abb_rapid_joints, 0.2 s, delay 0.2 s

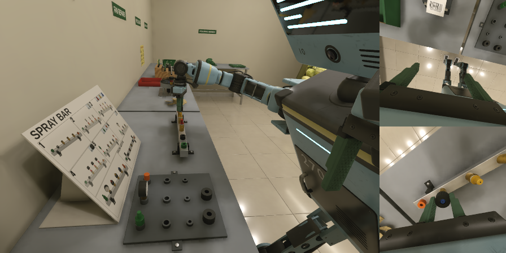R joints 122 78 -79 77 87 -103 -164, 466 -612 964, 0 0 -100, 31 95 -1, 33. L joints 153 56 -75 124 132 -112 79, 317 245 1147, 0 0 -100, 0 -100 0, 110. Torso joints 368. Base. Camera 521 351 1303, -11 -90 -42, -99 10 4
T_ROB_R: MoveAbsJ [121.9,78.3,-79.4,76.8,87.2,-102.6,-163.7], vmax, fine, tool0;
T_ROB_R: g_MoveTo 32.7;
T_ROB_L: MoveAbsJ [153.4,56.0,-75.1,123.7,132.3,-112.3,79.0], vmax, fine, tool0;
T_ROB_L: g_MoveTo 110.0;
Set_torso [368.0];
Set_base [0.0,0.0,0.0];

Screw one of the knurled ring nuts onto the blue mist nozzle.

T_ROB_R: MoveAbsJ [120.5,78.7,-79.8,77.2,87.5,-100.9,-163.6], vmax, fine, tool0;
T_ROB_R: g_MoveTo 24.9;
T_ROB_L: MoveAbsJ [153.4,55.9,-75.1,123.6,132.3,-112.3,79.0], vmax, fine, tool0;
Set_base [-0.2,0.1,0.0];
